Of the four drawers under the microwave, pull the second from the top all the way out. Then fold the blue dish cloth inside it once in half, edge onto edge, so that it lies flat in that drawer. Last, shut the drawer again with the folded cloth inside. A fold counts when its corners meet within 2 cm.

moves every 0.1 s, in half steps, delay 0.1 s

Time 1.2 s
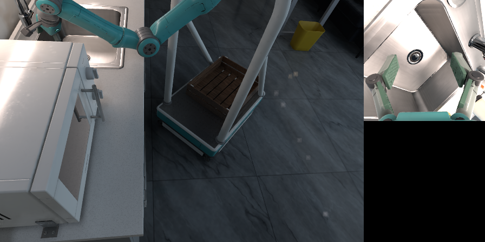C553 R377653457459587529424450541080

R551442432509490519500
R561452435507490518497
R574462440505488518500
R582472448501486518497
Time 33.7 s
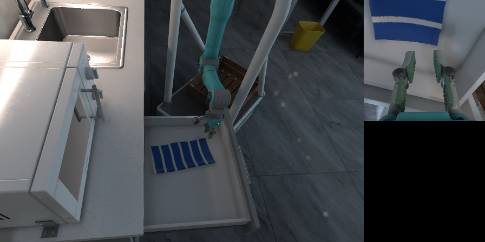C553 R556727403500600492460508591029

hold
R508492497498494500500
R517484491494488502500
R529472484492482505500
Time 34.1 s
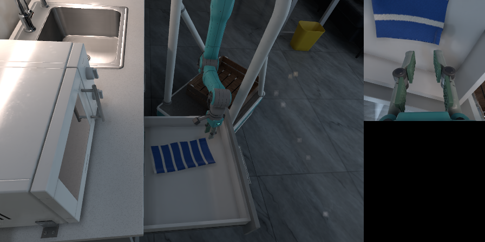C553 R557726403500600490457509590029

R537464479490474505500
R542462475488470503500
R544462473488468503500
R546466473490468505500
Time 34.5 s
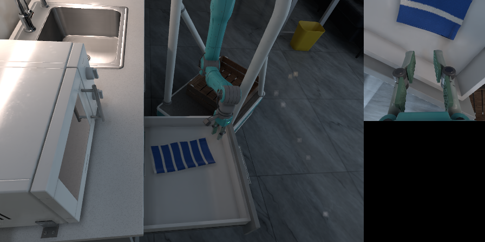C553 R565718397500598483440514579029

R548474472492468507500
R546482473496468506500
R544488475500466506500
R546492473503466508500
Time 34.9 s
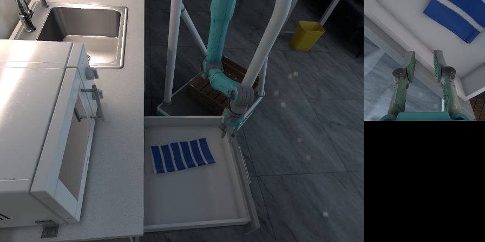C553 R575714391500598479422513561029

R546496473503468508500
R546496475503468508500
R546496475503466508500
R546496475503466508500
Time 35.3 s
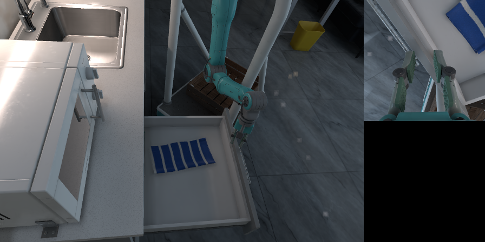C553 R586713385498598481408506539029

R546496473503468508500
R546496473503468508500
R546498475503466508500
R544500475503466508500
